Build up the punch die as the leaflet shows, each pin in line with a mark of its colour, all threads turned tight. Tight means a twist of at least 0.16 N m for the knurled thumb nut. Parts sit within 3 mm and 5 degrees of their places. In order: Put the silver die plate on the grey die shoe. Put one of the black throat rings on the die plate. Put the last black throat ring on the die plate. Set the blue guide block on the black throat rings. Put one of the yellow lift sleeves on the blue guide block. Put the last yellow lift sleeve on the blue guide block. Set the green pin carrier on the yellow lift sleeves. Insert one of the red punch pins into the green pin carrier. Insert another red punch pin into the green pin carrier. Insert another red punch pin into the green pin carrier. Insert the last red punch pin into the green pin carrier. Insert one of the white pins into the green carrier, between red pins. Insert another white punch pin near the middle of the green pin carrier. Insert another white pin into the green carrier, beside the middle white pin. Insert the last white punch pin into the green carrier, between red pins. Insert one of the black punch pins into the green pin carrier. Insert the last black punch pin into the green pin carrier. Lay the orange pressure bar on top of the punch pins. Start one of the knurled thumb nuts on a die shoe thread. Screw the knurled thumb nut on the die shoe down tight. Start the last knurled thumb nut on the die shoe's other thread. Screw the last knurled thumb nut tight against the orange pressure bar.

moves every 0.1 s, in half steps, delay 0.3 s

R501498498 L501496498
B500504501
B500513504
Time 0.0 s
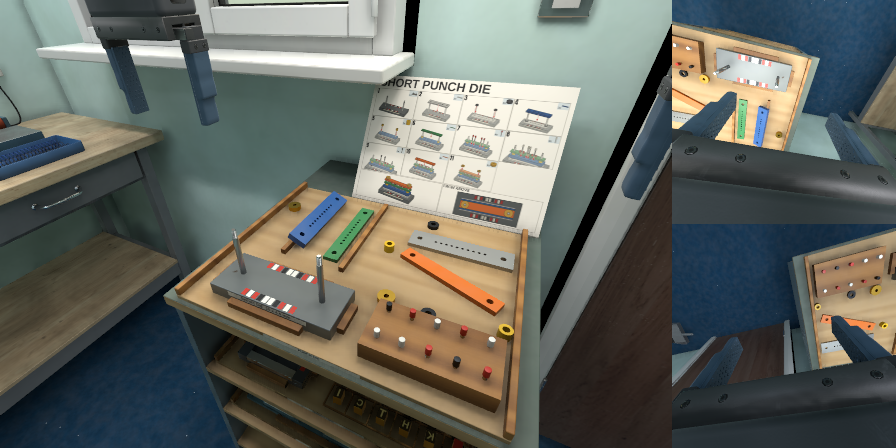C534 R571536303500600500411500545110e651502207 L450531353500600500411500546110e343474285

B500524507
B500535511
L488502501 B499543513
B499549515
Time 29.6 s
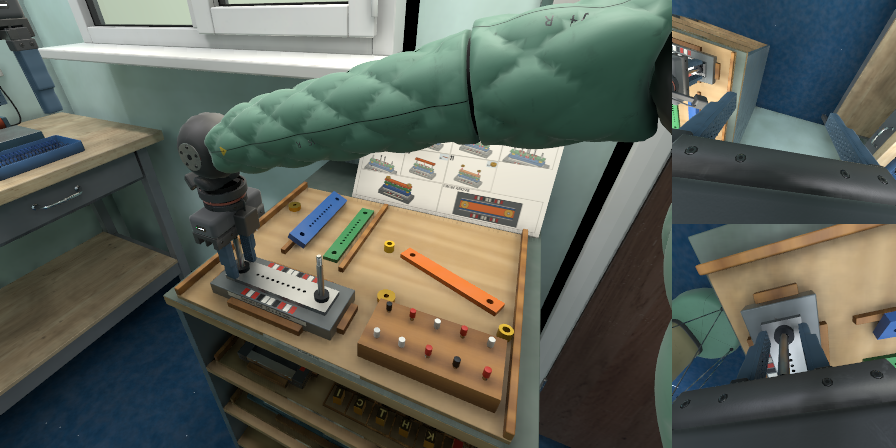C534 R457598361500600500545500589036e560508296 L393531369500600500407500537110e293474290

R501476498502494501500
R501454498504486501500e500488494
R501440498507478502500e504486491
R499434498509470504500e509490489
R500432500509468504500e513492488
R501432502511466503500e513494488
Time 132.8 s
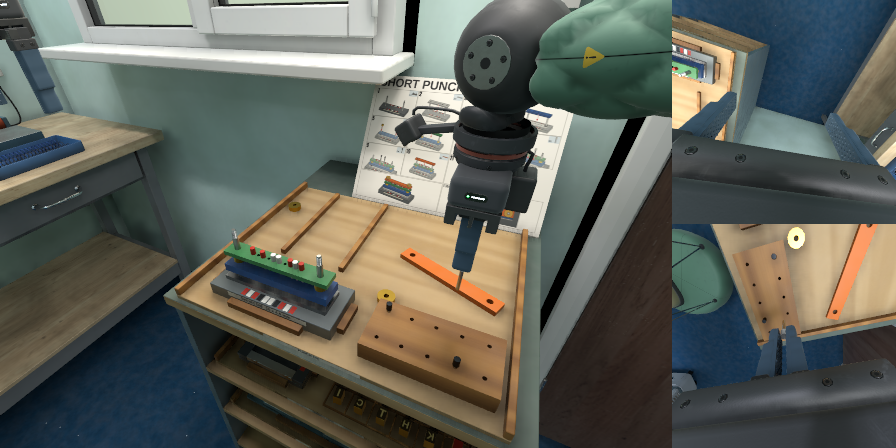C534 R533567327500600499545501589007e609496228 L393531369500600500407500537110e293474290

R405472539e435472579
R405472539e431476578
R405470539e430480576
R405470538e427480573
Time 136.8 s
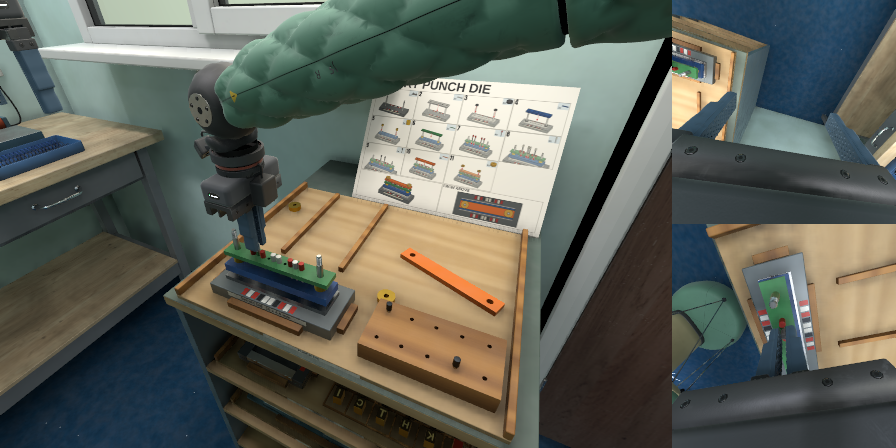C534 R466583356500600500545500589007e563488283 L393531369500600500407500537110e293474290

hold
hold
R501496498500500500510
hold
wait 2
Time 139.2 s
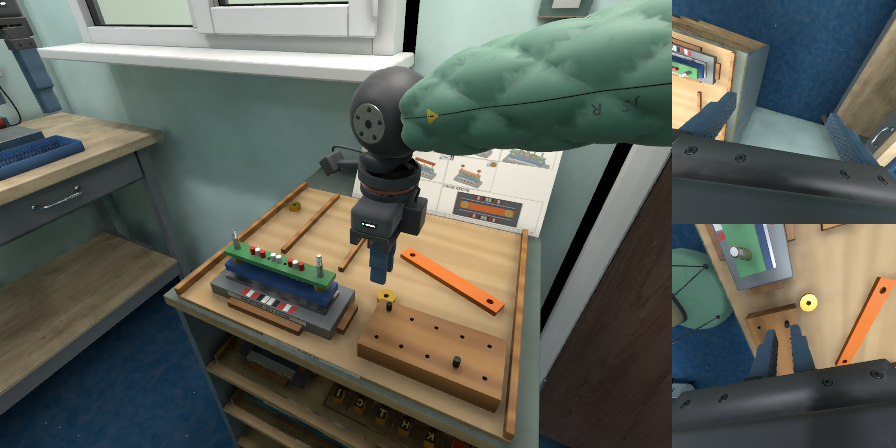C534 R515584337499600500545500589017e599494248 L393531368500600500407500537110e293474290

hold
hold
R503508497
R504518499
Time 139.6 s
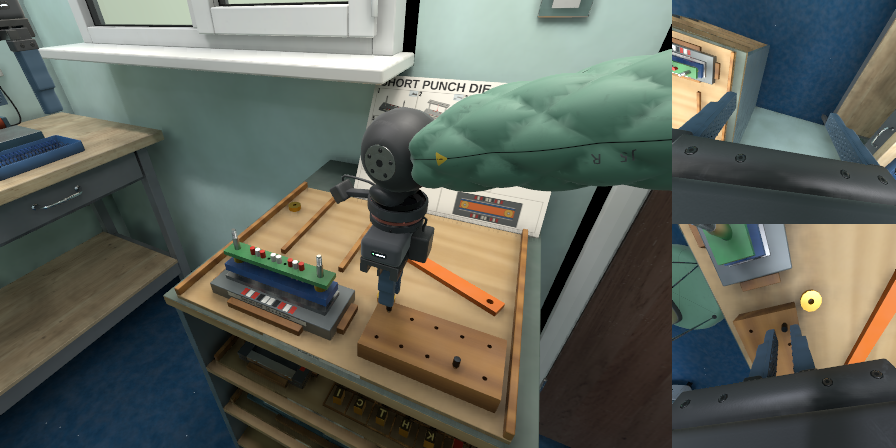C534 R517592336500600500545500589017e600497249 L392531369500600500407500537110e293475290

R502518499
R499514498
R501508496
hold
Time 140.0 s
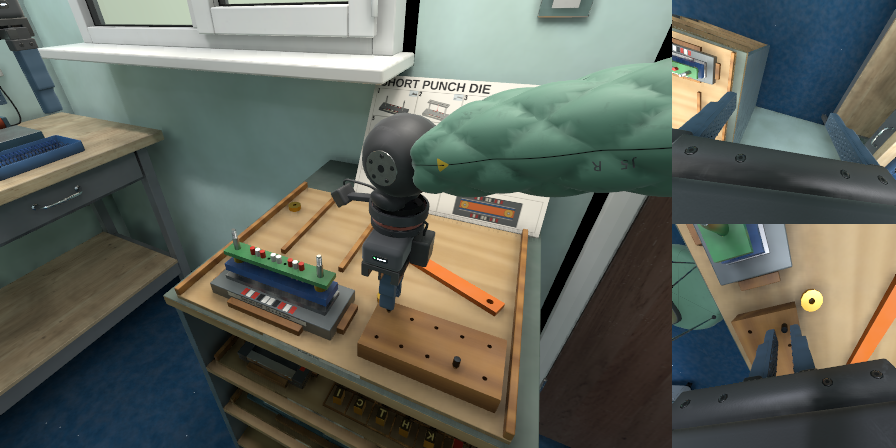C534 R517594336500600500545500589017e600498249 L393531369500600500407500537110e293474290

hold
hold
R499496498502500499483
hold
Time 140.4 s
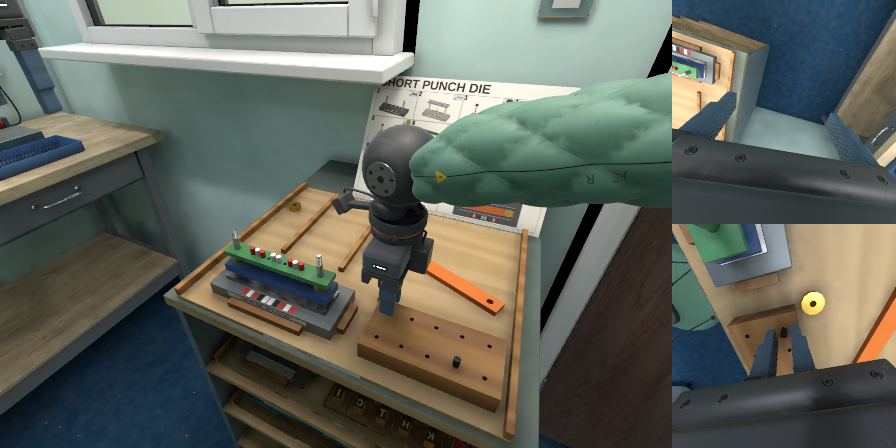C534 R517596336500600500545500589017e601499250 L393531369500600500407500537110e293474290

hold
R501498498
hold
hold
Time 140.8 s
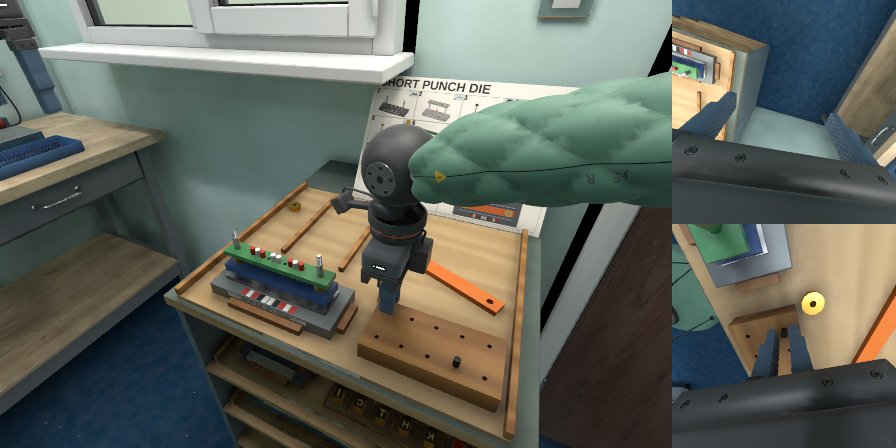C534 R517596336500600500545500589008e601499250 L393531369500600500407500537110e293474290

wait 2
R501470498
R501438498e493480490
R501412496e489468484
R496400499e489466484
R477404507e476466505
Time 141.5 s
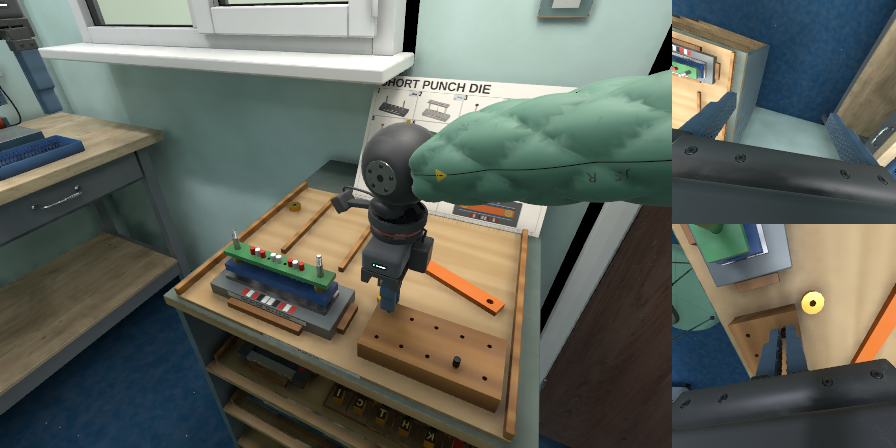C534 R517594336500600500545500589007e601499249 L393531369500600500407500537110e293474290

R454418515e462466527
R432426524e448466544
R418436527e441468554
R413446529e435470558
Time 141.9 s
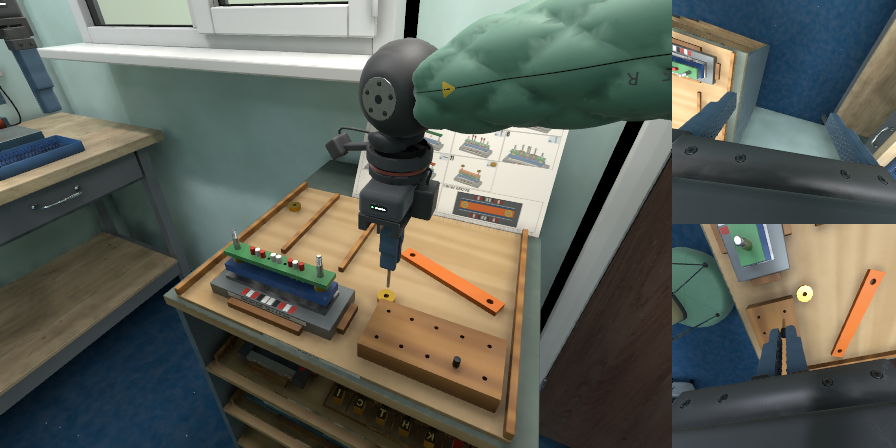C534 R515574336500600500545500589007e598490245 L393531368500600500407500537110e293474290

R411452530e432474561
R413478529e434486567
R416510528e439498569
R439552519e454516565
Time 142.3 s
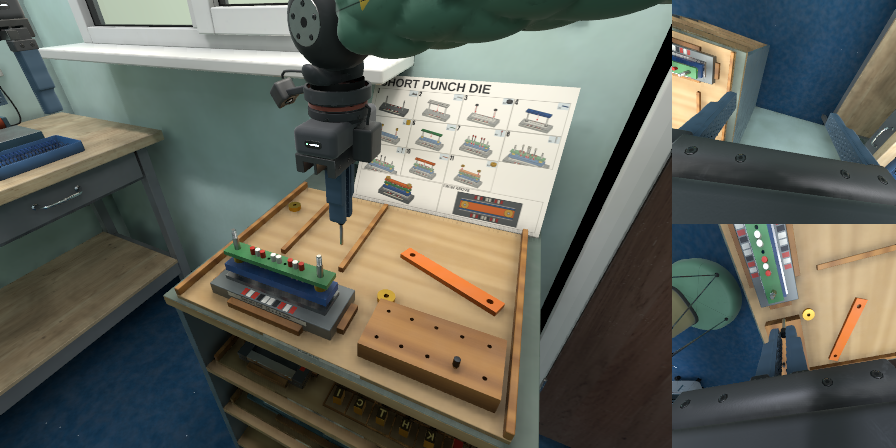C534 R498560343500600500545500589007e585481254 L392531369500600500407500537110e293474290

R465580510e474532555
R488576503e491536542
R498554499e496528530
R501528496e497518520
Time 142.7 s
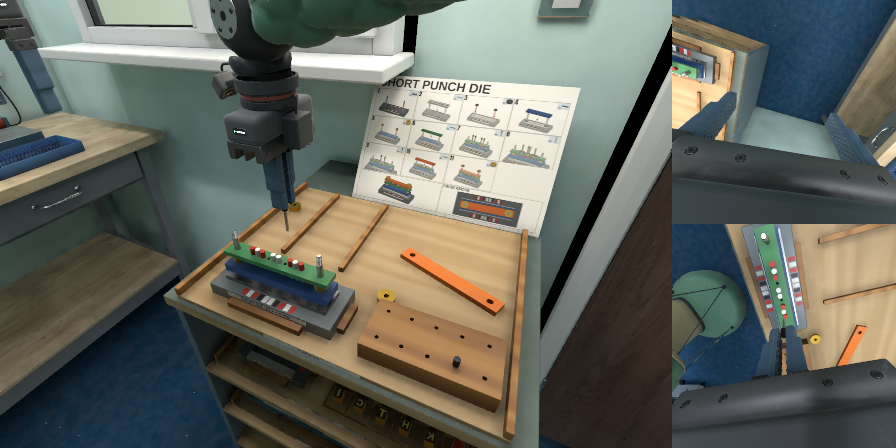C534 R480562349501600500545500589007e572479267 L392531369500600500407500537110e293474290

Re495510512
hold
hold
hold
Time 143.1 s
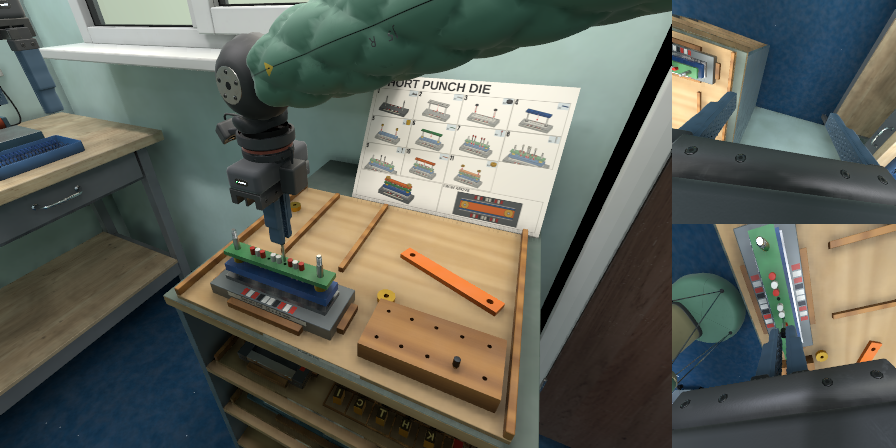C534 R478575350500600500545500589007e572484272 L393531369500600500407500537110e293474290

hold
hold
R501500498
R501502498
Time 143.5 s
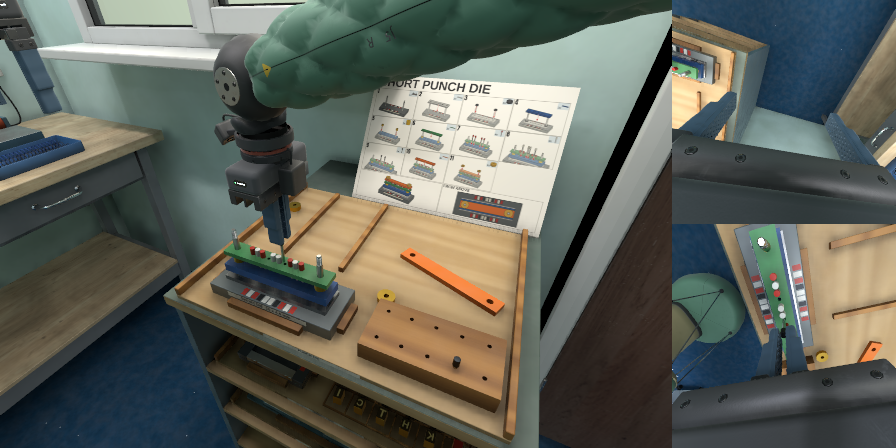C534 R478575350500600500545500589007e571484272 L392531369500600500407500537110e293474290

R501506498
R501508498
R501510498
R501508498
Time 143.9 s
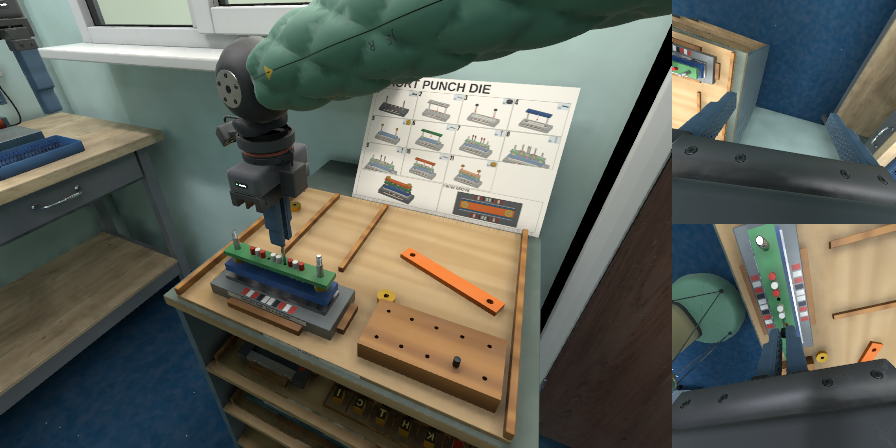C534 R478576350500600500545500589007e572484272 L393531369500600500407500537110e293474290

R501508496
R501508496
R501510498
R501508498
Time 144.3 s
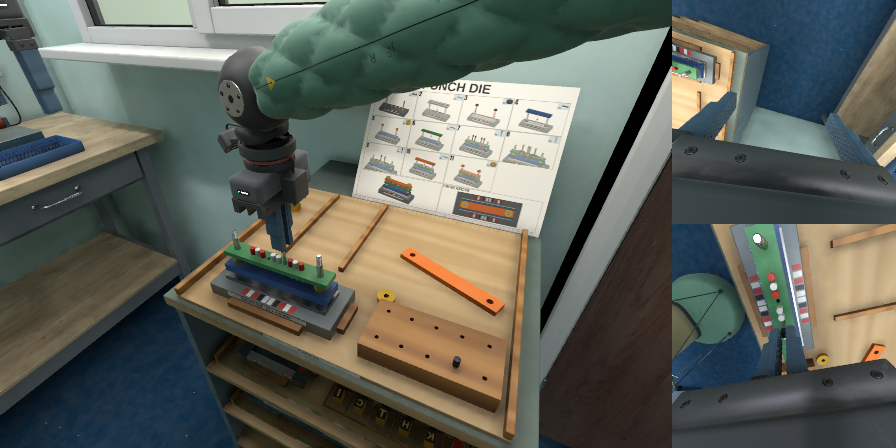C534 R478579350500600500545500589007e572485273 L393531369500600500407500537110e293474290

R501508498
R501508498
R501508498
R501508498
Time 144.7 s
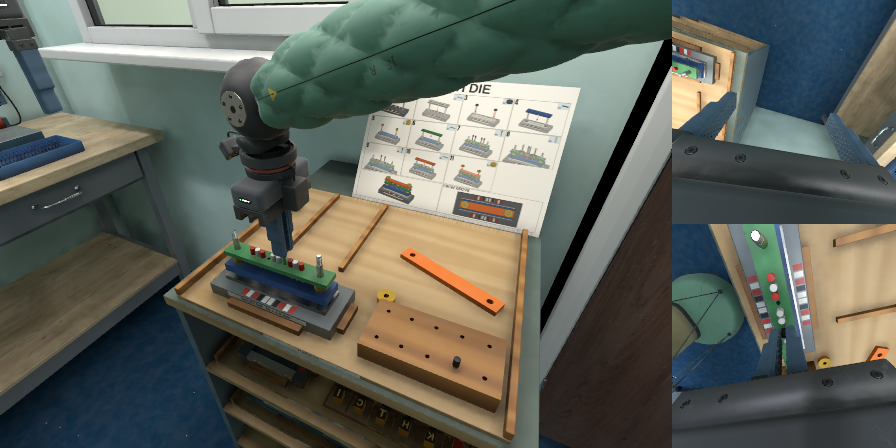C534 R478581350500600500545500589007e572486274 L393531369500600500407500537110e293474290

R501506498
R501502498
hold
R499498498
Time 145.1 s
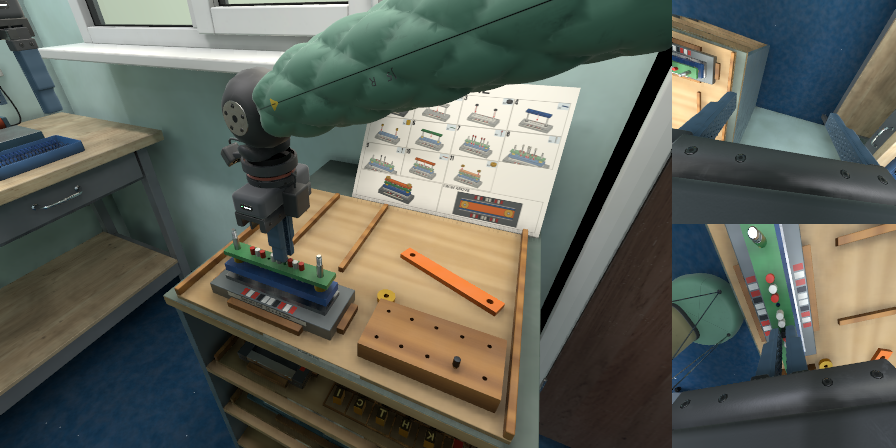C534 R478584350500600500545500589007e572487275 L393531369500600500407500537110e293474290

Re493504510
hold
hold
R501498498500500500510
hold
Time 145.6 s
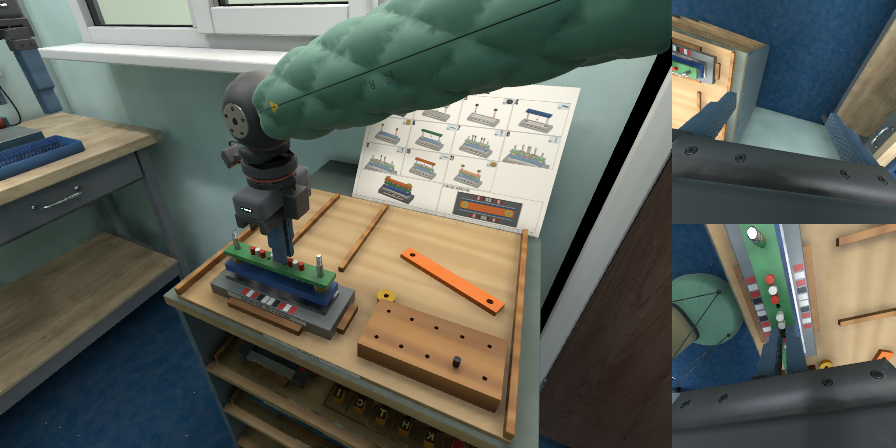C534 R478584350500600500545500589007e572487275 L393531369500600500407500537110e293474290

hold
R501496498
hold
hold
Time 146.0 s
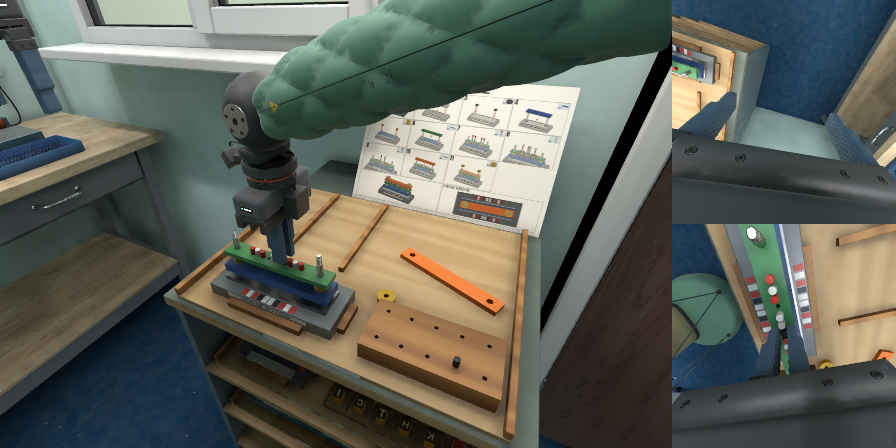C534 R478584350500600500545500589017e571487275 L393531369500600500407500537110e293474290

R505472495
R514450490
R542448471e531490462
R567464452e553496443
R582482443e563506436
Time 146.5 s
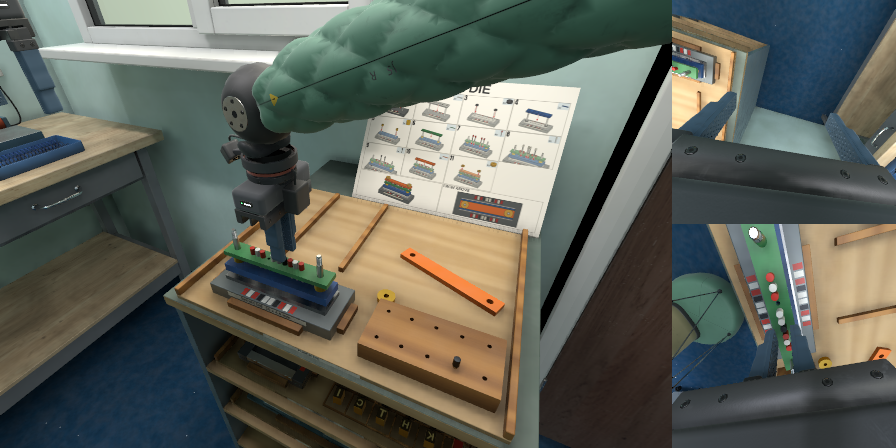C534 R479580350500600500545500589017e572486274 L393531369500600500407500537110e293474290

R585498442e565516438
R587508442e567522435
R589512441e565524429
R585514442e561528431
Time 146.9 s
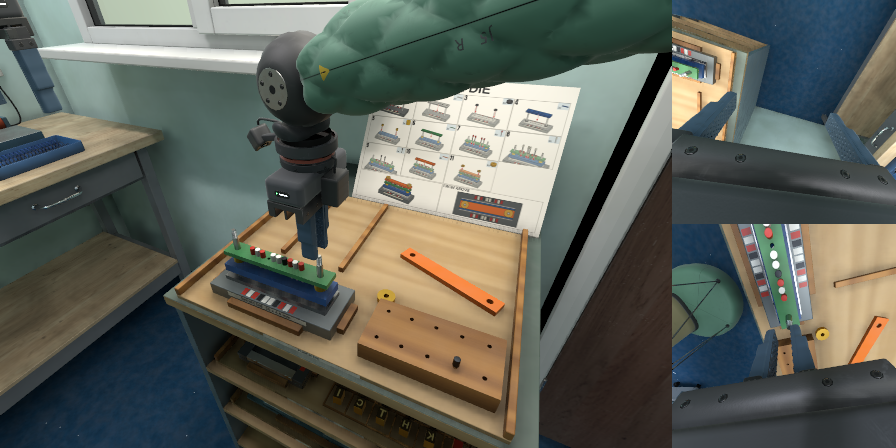C534 R493574340500600501545499589017e583484261 L393531368500600500407500537110e293474290

R587514440e562532426
R587516442e558534425
R587522442e555540424
R580534446e549546432
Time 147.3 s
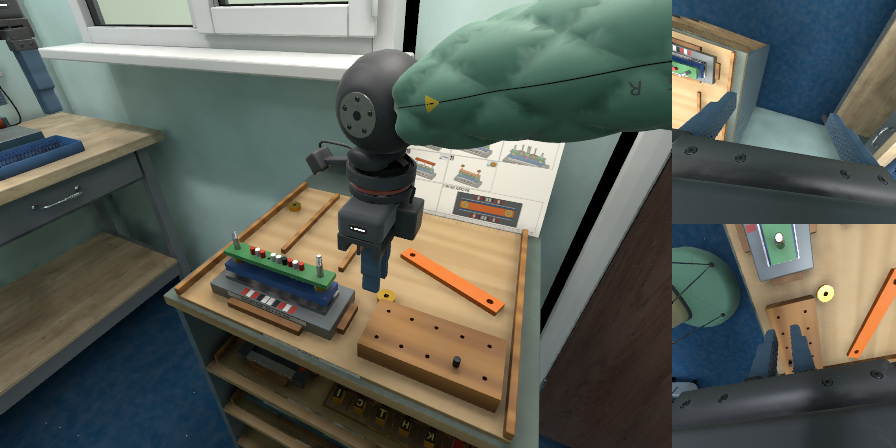C534 R513578327500600501545500589017e598489243 L393531369500600500407500537110e293474290

R570544453e541546447
R546548470e528538473
R519540486e513524501
R505524495e503512510
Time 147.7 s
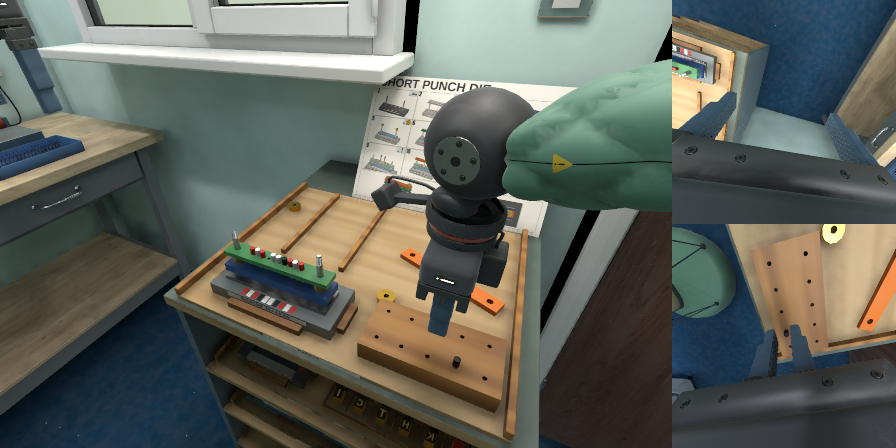C534 R531584316500600501545500589017e610497225 L393531368500600500407500537110e293475290

hold
hold
hold
hold
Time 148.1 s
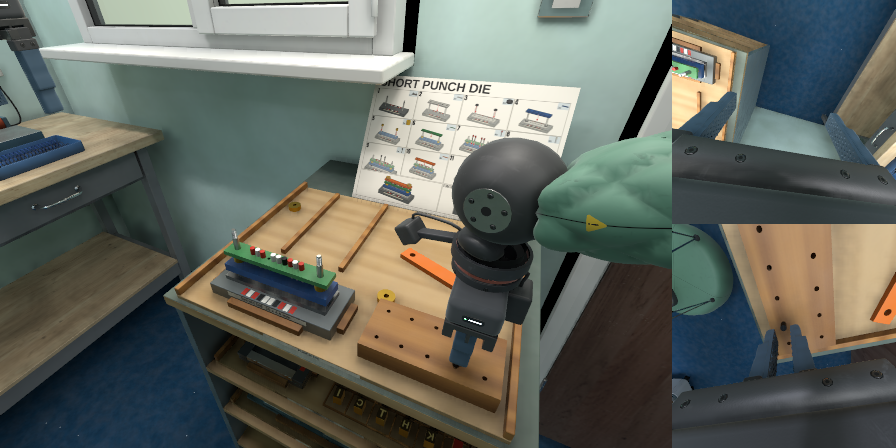C534 R535592313500600500545500589017e615503221 L393531369500600500407500537110e293475290

hold
hold
R500498500
hold
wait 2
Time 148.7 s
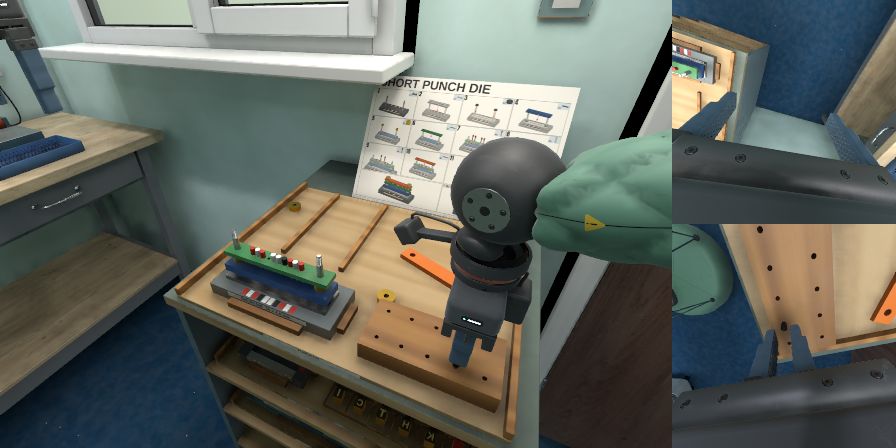C534 R535592313500600500545500589017e614502221 L393531369500600500407500537110e293475290

R499506498
R499516498
R499520498
R501516498
hold
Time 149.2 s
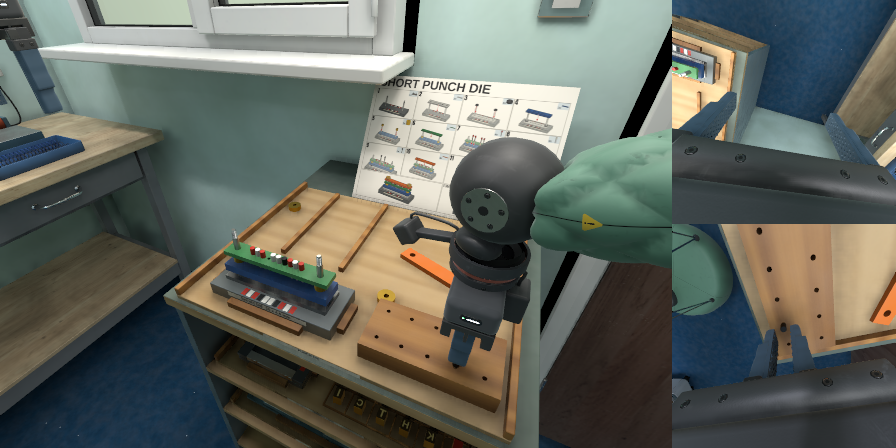C534 R535592313500600500545500589017e614503221 L393531369500600500407500537110e293475290

hold
R499498498
hold
R499498498500500500483
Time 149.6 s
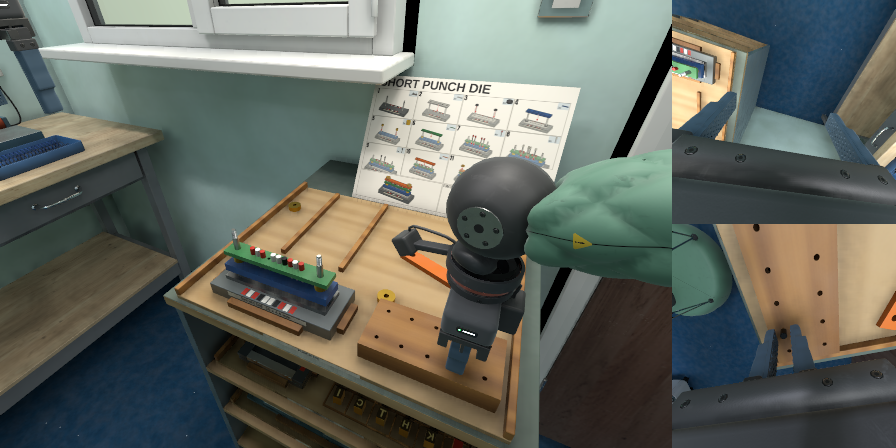C534 R535596313500600500545500589017e615504222 L393531369500600500407500537110e293475290

hold
hold
hold
hold
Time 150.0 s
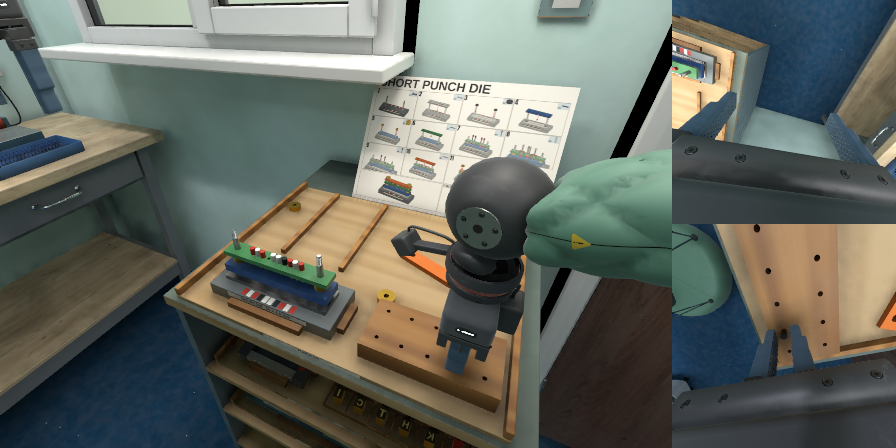C534 R535596313500600500545500589017e615504223 L393531369500600500407500537110e293475290

hold
R501470498
R501438498e495480489
R501412498e493470481
R496400499e487466485
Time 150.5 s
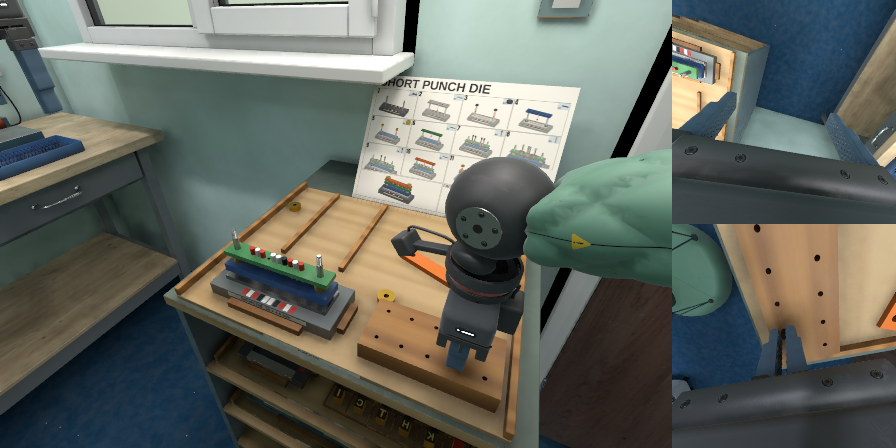C534 R535596313500600500545500589007e615504223 L393531369500600500407500537110e293475290

R478408510e476462511
R456422527e466456541
R433444542e455454569
R419460550e445456584
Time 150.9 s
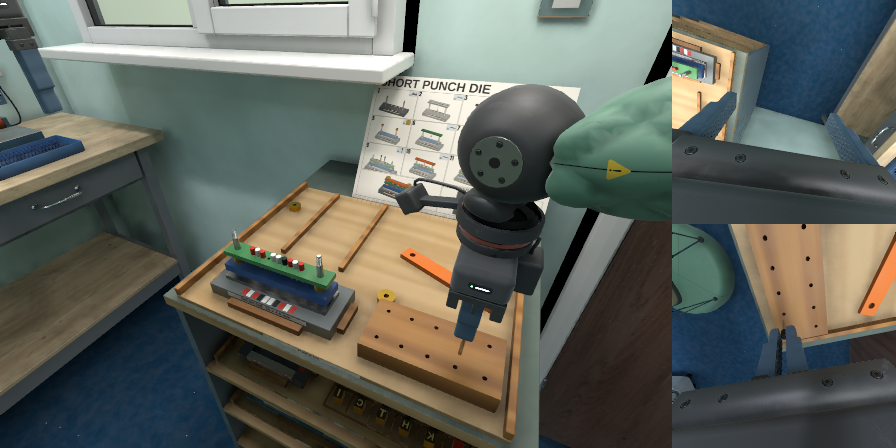C534 R534579313500600500545500589007e613498218 L393531368500600500407500537110e293475290

R413466554e440462588
R413466552e437466586
R414466549e436470583
R416468549e435474579
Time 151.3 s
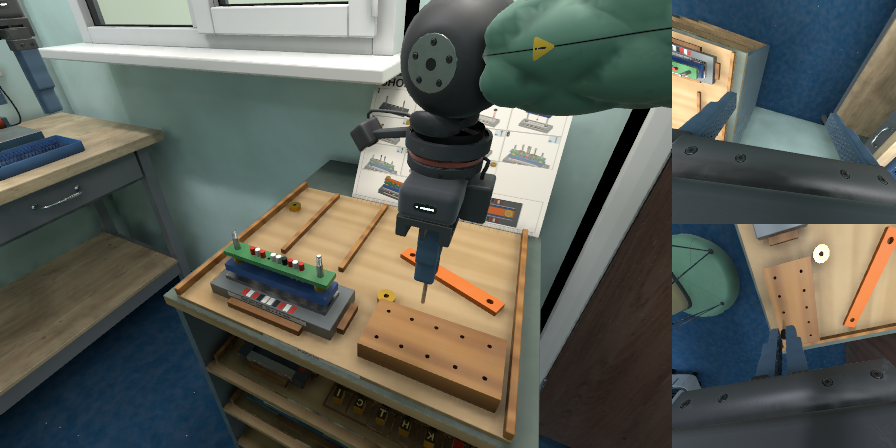C534 R521566322501600500545500589007e604488229 L393531369500600500407500537110e293474290

R415466551e431478580
R415468553e429480578
R415470553e428484577
R417478551e428492575
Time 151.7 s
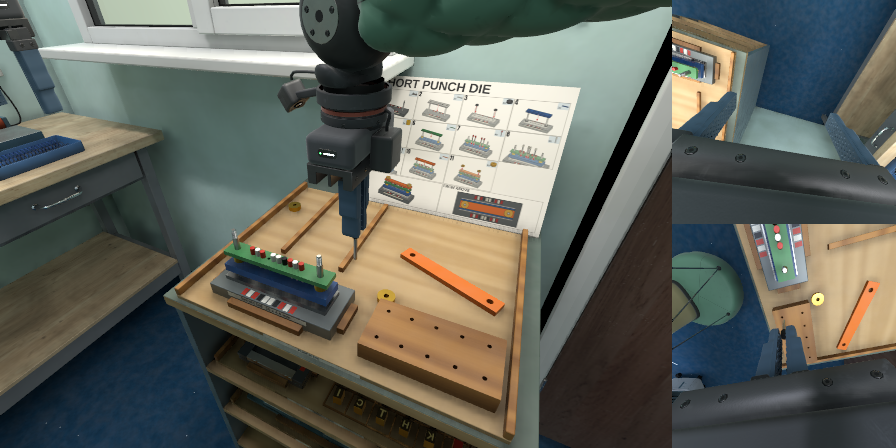C534 R502559334501600500545500589007e589479246 L393531369500600500407500537110e293474290

R422508547e432504574
R430542541e440518575
R456572527e462530565
R477588513e480536554
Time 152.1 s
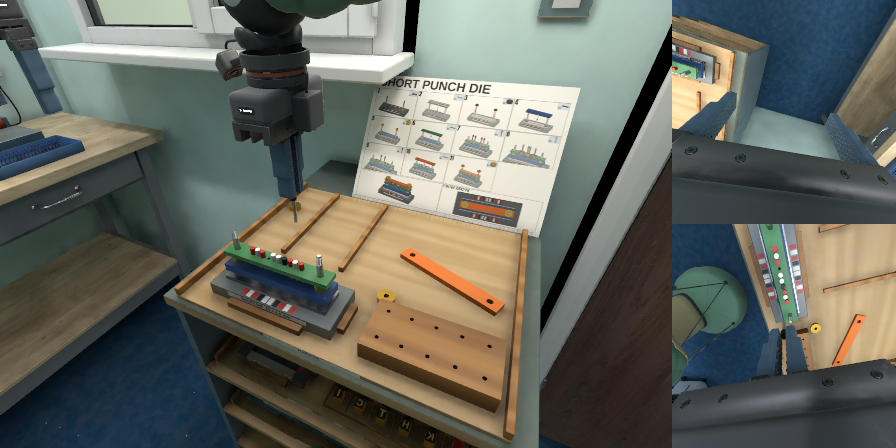C534 R482553346501600500545500589007e573475261 L392531369500600500407500537110e293474290

R492574502e493534540
R499554498e496528528
R501526498e497518518
Re498512513
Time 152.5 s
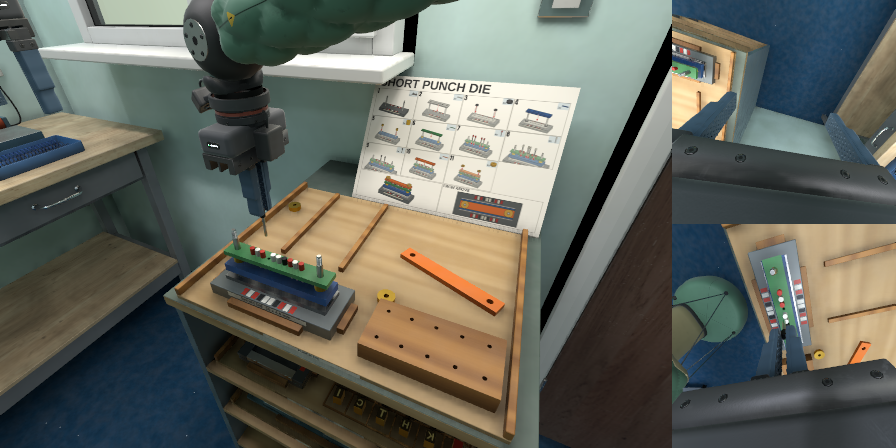C534 R471568353501600500545500589007e564479274 L393531369500600500407500537110e293474290

hold
hold
R503496497
hold
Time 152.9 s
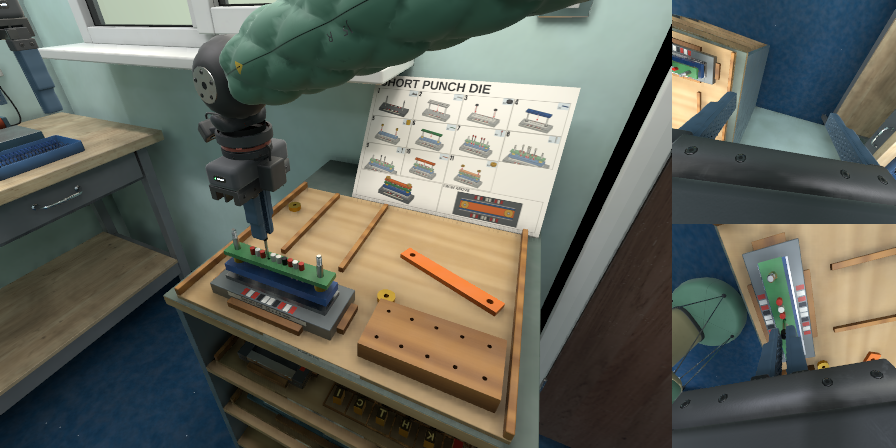C534 R471575353500600500545500589007e564481277 L393531369500600500407500537110e293474290

R503496497
R503496495
hold
R501496498
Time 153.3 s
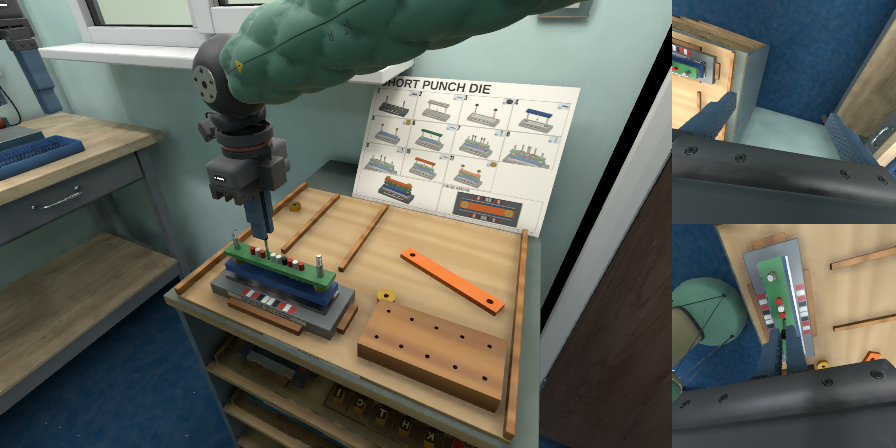C534 R471575353500600500545500589007e564481276 L393531369500600500407500537110e293474290

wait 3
R499498498
R500502500
R500506500
R501508498
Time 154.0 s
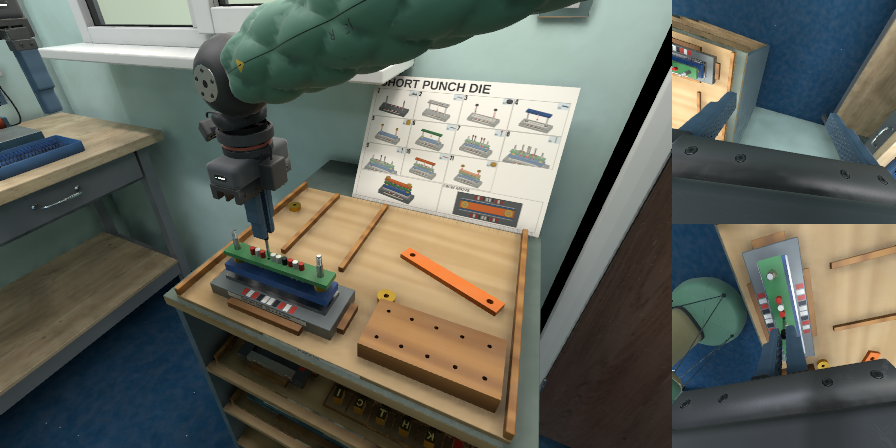C534 R471575353500600500545500589007e564481276 L393531369500600500407500537110e293474290

R501508496
R501508498
R501510498
R501510498
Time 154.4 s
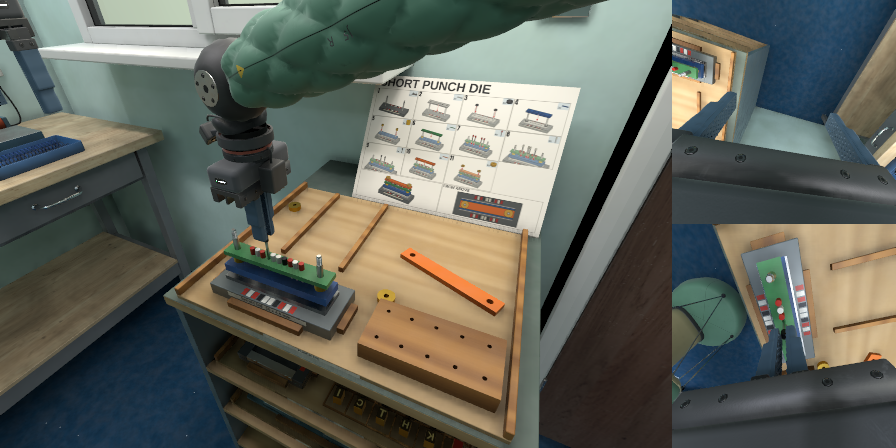C534 R471577354500600500545500589007e564482277 L393531369500600500407500537110e293474290

R501508498
R501508498
R501510496
R501510496
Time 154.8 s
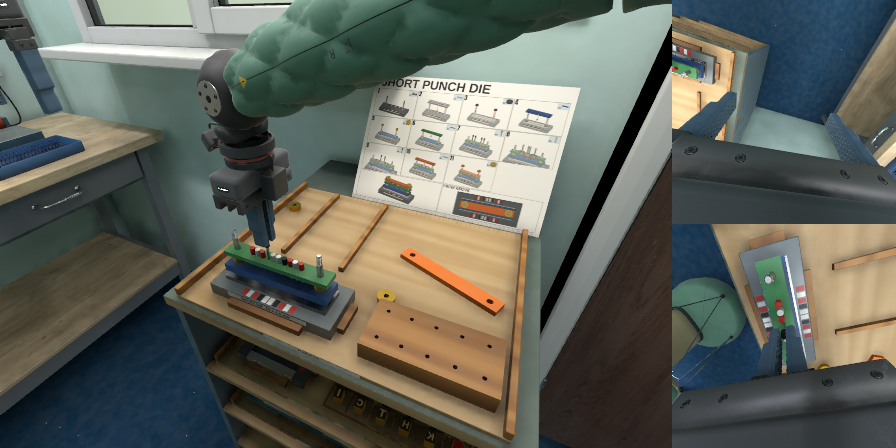C534 R471579354500600500545500589007e564483278 L393531369500600500407500537110e293474290

R501508498
R501508498e493508512
R501508498e493508510
Re494510510
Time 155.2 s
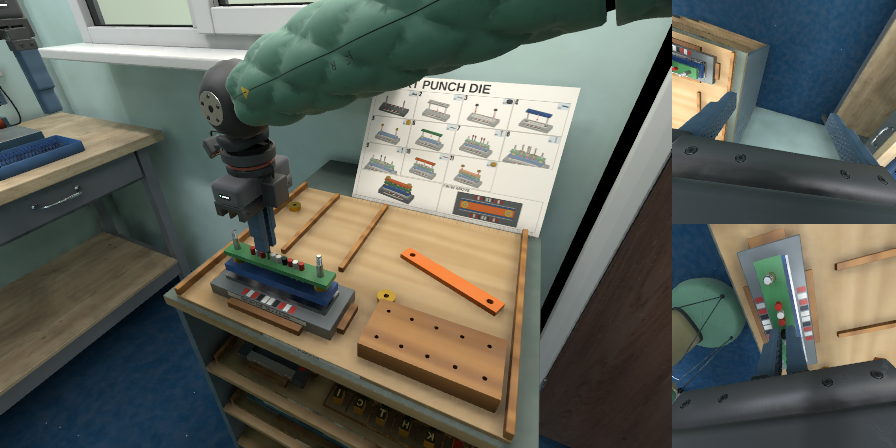C534 R471582353500600500545500589007e564484279 L393531369500600500407500537110e293474290

hold
hold
hold
hold
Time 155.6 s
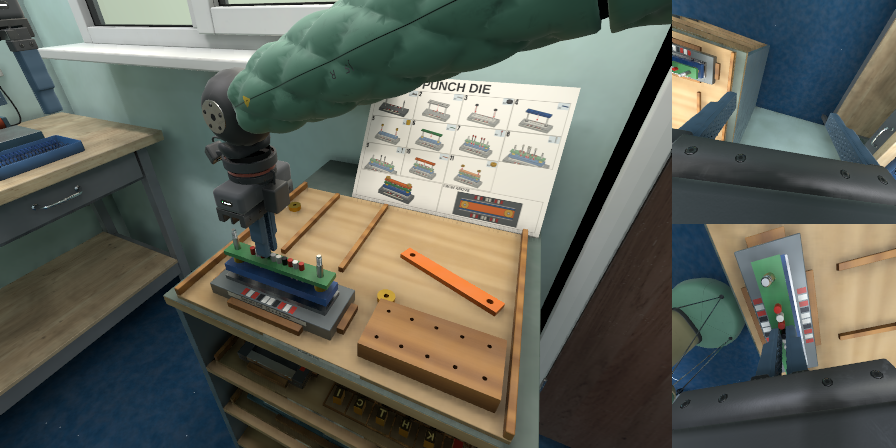C534 R471584353500600500545500589007e564485279 L392531369500600500407500537110e293474290

hold
R499498498
hold
R499498498
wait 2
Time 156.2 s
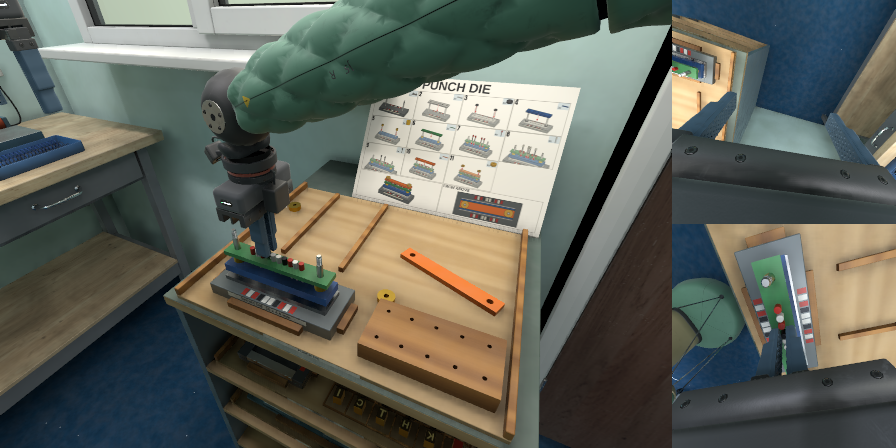C534 R471584354500600500545500589007e564485279 L393531369500600500407500537110e293474290

R499498496501500502510
hold
R501496498
hold
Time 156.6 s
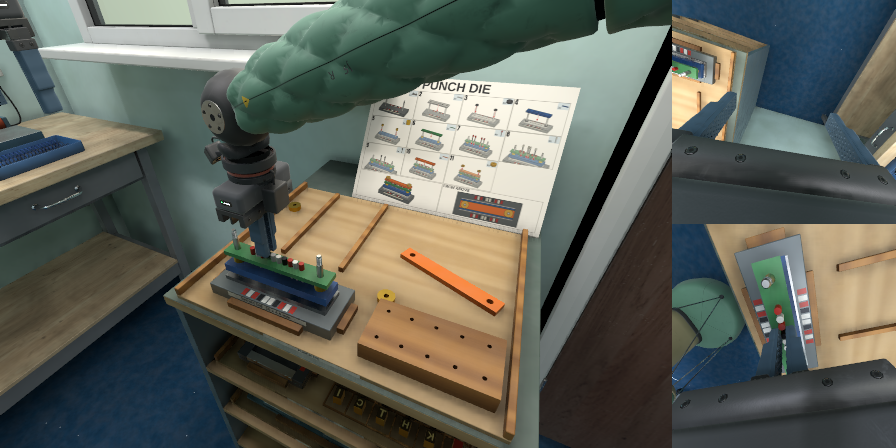C534 R471584354500600500545500589007e564485279 L393531369500600500407500537110e293474290

hold
hold
R510476497500502500500
R523460500500504500527
R557468503500508500500e527498478
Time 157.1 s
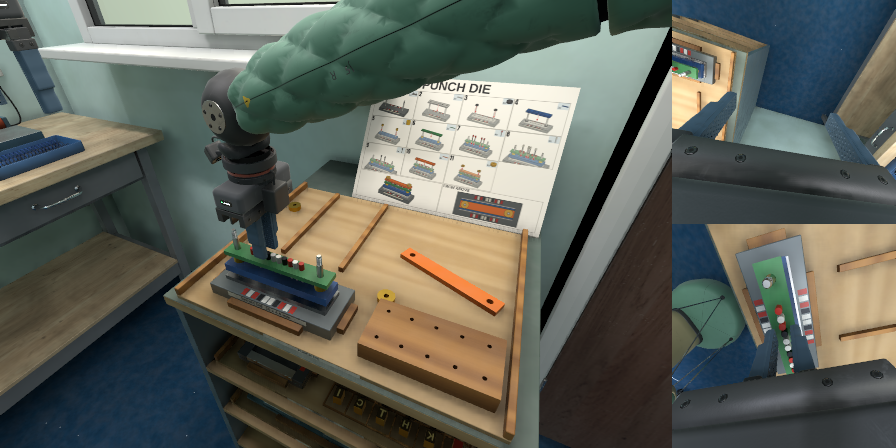C534 R471584354500600500545500589017e564485279 L393531369500600500407500537110e293474290

R589490506500514500500
R606508507500516500500
R608520507500516500500e551526473
R610522508500516500500e548524472
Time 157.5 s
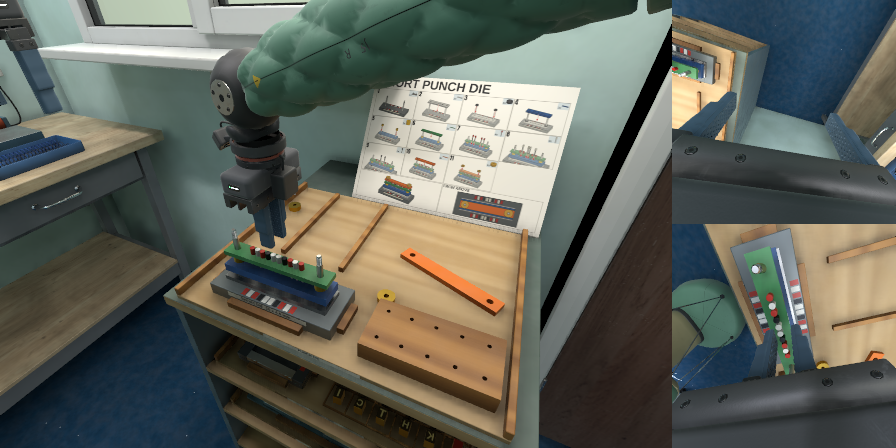C534 R477579354500600500548500588029e568483275 L392531369500600500407500537110e293474290

R606522507499516498500
R608522507499516498500
R609524509502516499500
R608524507502516499500e539530476
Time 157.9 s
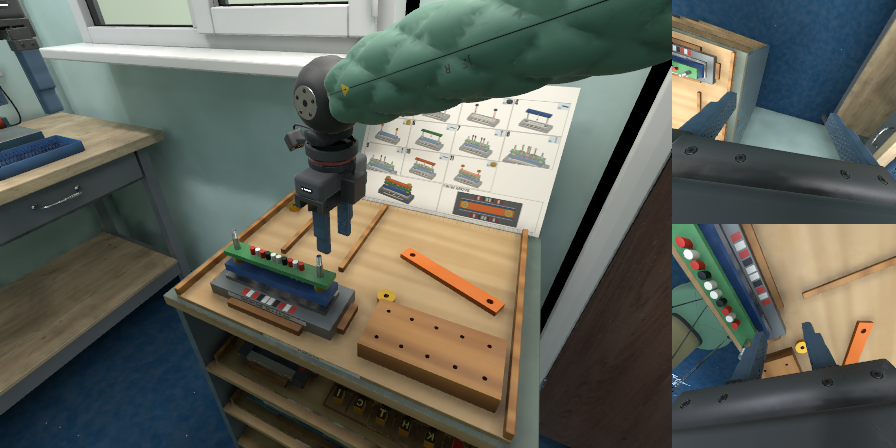C534 R500582356499600500558501581044e580487266 L393531369500600500407500537110e293474290

R608524507500516500500e534528480
R602528508500516500500e545552483
R595536506500516500500e551570488
R568542504499512498500e531556499
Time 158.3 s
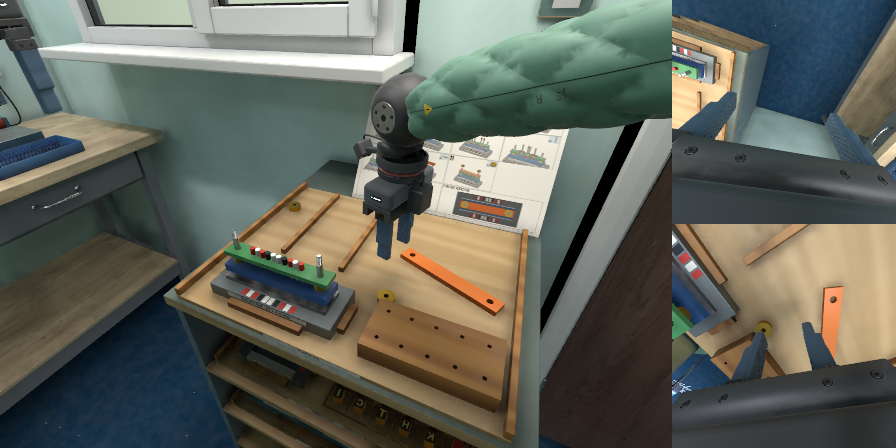C534 R524588359500600500568500573044e591493258 L393531369500600500407500537110e293474290

R534536501501506498500e509530510
R510520499
R501502498
hold
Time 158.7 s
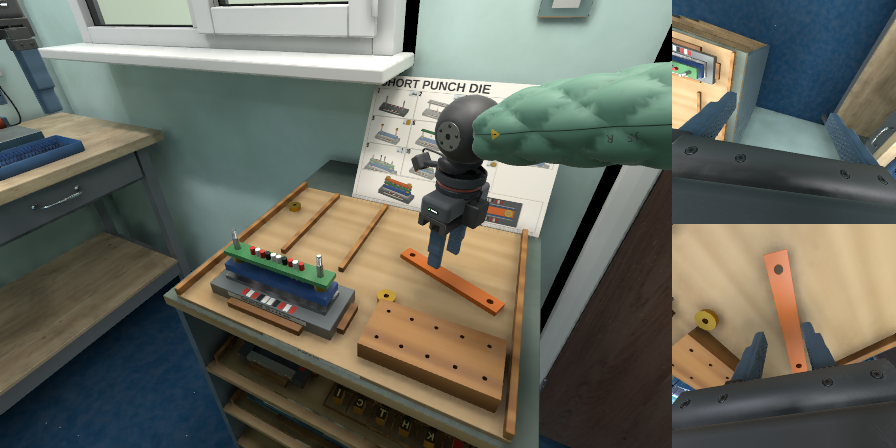C534 R544596360499600500576501565044e601503253 L393531369500600500407500537110e293474290

hold
R501514498
R499530498
R499532498
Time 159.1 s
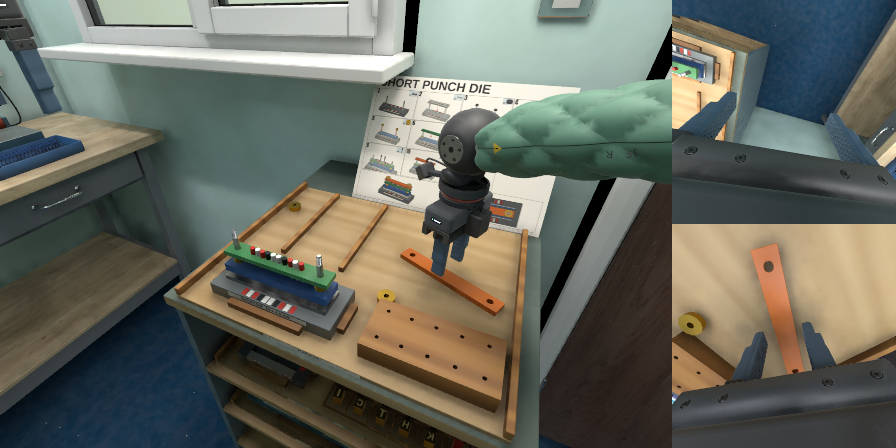C534 R545599360500600500576500565044e601504253 L392531369500600500407500537110e292475290

R499526498
R499512498
hold
hold
